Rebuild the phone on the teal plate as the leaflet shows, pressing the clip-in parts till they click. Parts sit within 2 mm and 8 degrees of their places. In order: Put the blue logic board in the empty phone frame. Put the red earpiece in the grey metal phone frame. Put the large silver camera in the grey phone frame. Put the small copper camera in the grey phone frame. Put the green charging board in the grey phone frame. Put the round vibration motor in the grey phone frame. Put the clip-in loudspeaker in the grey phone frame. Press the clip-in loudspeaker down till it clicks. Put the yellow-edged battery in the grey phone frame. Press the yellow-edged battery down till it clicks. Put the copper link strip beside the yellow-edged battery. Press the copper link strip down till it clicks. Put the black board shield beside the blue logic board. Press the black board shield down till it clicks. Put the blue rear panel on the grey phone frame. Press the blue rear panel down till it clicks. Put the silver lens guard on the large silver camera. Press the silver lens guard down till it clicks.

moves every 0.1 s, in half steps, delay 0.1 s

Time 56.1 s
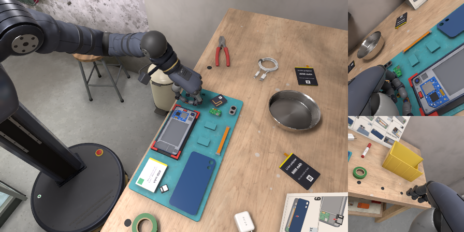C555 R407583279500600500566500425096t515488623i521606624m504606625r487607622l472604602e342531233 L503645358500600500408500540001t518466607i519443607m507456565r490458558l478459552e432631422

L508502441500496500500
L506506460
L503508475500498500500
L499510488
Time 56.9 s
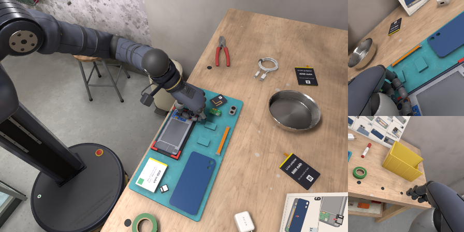C555 R407583279500600500566500425096t515488623i521606624m504606625r487607622l472604602e342531233 L505648348500600500407500537001t518466607i519443607m507456565r490458558l478459552e438631417

Lt500498499i500502500
Lt501500500i500501500
Lt500502500i500498500
hold
Li500497500m500500501r500500501l500500501
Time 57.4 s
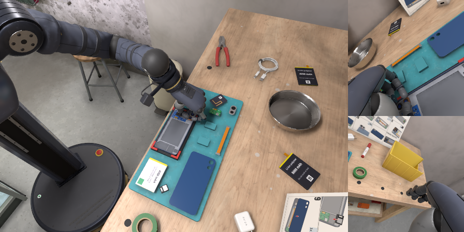C555 R407583279500600500566500425096t515488623i521606624m504606625r487607622l472604602e342531233 L505648348500600500407500537003t518467607i519442608m507456565r490458558l478459552e438631417

Lt499500500m500501505r500500503l500501504
Lt500499500m500500506r500500504l500501503
Lm499500506r500501503l500500503
Lm499500504r500500502l500500503
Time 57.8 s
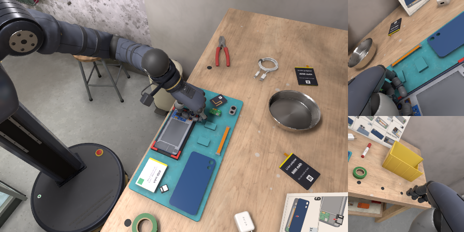C555 R407583279500600500566500425096t515488623i521606624m504606625r487607622l472604602e342531233 L505648348500600500407500537004t517467607i519440608m507456570r490459561l478460555e438631417

Lr500500502l500500502
Lm500500502r500500502l500500502
L500496500r500500502
L500490502r500500502l501500501
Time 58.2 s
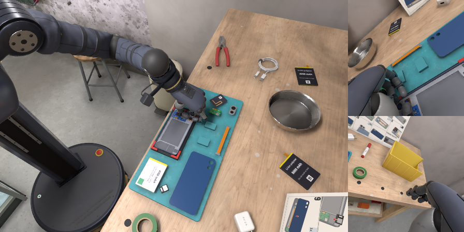C555 R407583279500600500566500425096t515488623i521606624m504606625r487607622l472604602e342531233 L505648348500600500407500537003t518467607i519440608m506457574r490459564l478460558e438631417

L509486504t499508501i498491500
L524490507500502500500t499513500i498487500r500501501l501501501
L542494514500504500500t499510500r500501501
L562496522500504500500t499506500
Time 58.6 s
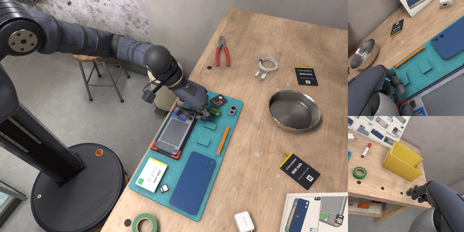C555 R407583279500600500566500425096t515488623i521606624m504606625r487607622l472604602e342531233 L508646349500600500408500538018t517476607i517430608m506456574r490459565l479461559e441629417

L564498523500504500500t500502500
L556498521500506498500
L542500516500506498500
L529498510
